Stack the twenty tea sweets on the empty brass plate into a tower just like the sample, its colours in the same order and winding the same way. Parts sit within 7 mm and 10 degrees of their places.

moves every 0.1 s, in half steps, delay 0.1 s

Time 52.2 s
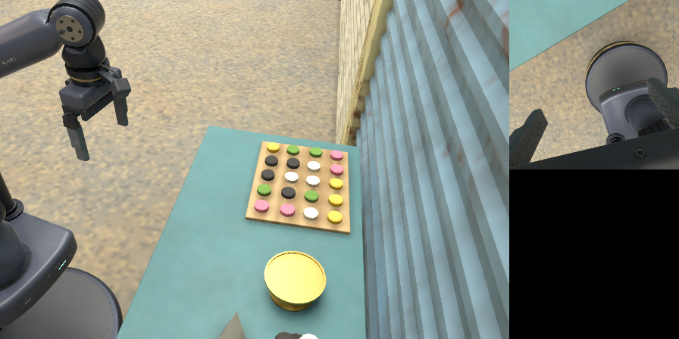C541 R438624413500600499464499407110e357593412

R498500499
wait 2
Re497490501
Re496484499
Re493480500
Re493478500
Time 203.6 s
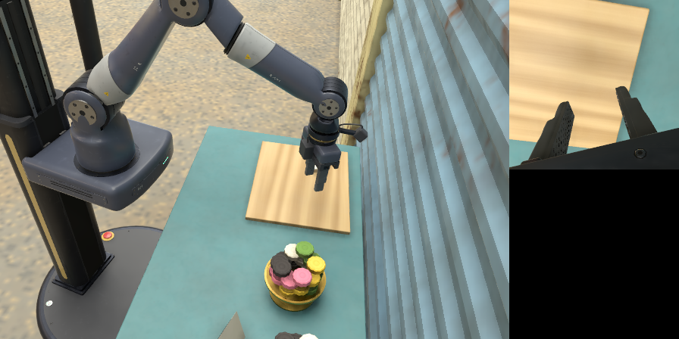C541 R547672444500600500530500405048e475567454

R516542594503496499500
R516540594501494498500
R514538592500494500500
R514532588500494500500
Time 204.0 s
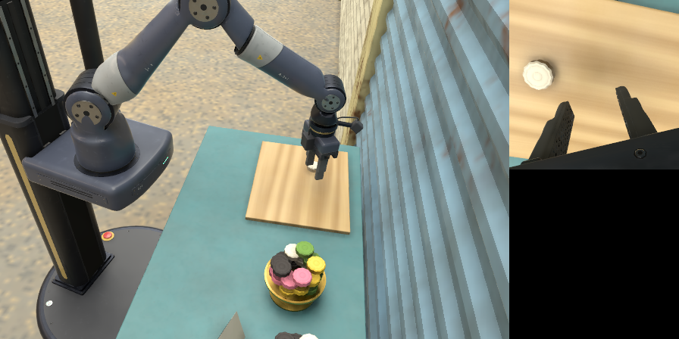C541 R551682465500600499534500406048e481572464

R511522571501494498500
R507512555
R502504530
R499500509
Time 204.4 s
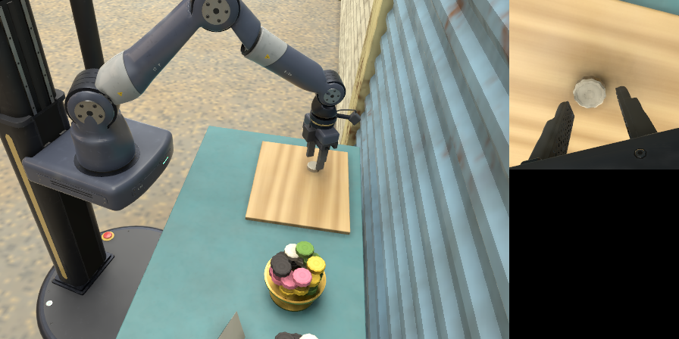C541 R554686480500600500537500407048e485576472

hold
hold
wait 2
R498496496
hold
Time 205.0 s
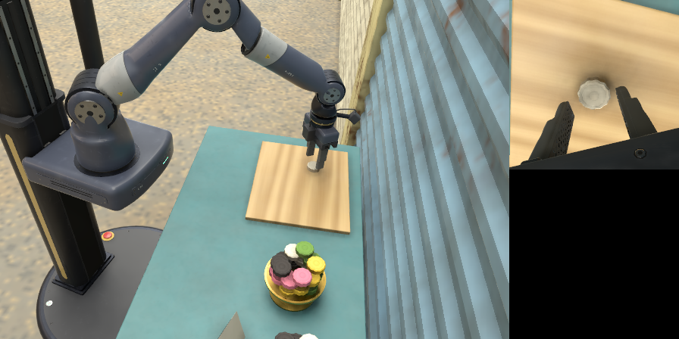C541 R554686480500600500537500407048e485576472

R498498496
hold
hold
R499516502
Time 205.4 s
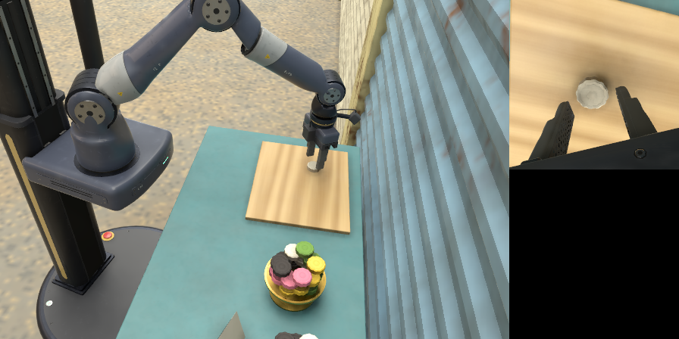C541 R554686480500600500537500407048e485576472

R501532503500502500494
R500528500
R498512499
hold
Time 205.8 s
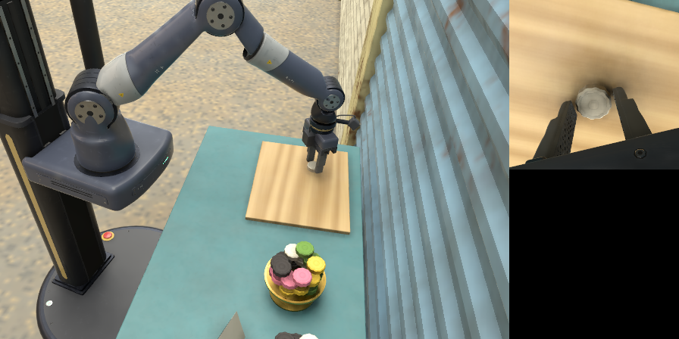C541 R554692480500600500536500407042e488579473

hold
R498500499500500500492
hold
hold
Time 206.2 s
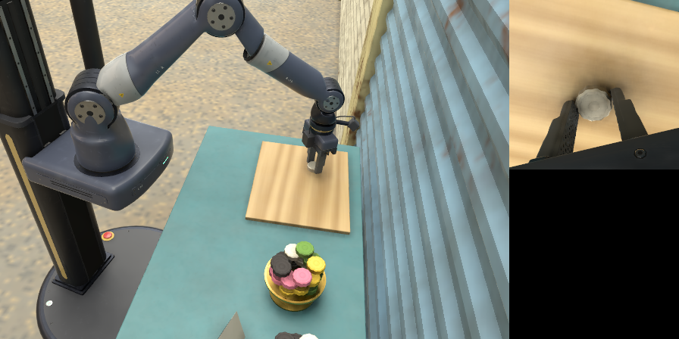C541 R554692480500600500536500407037e488580473

hold
R495490492500500500497
R491474480500500500497
R487460458501496498500
R479454436501492498500
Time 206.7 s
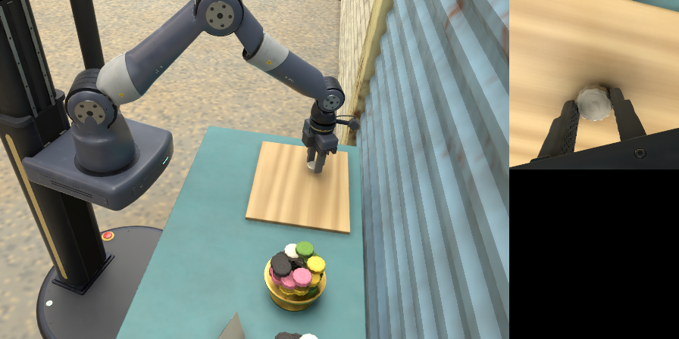C541 R553689478500600500536500407037e486578471

R474456419500490500500
R472460410499488502500
R471462405500486500500
R469466404500488500500
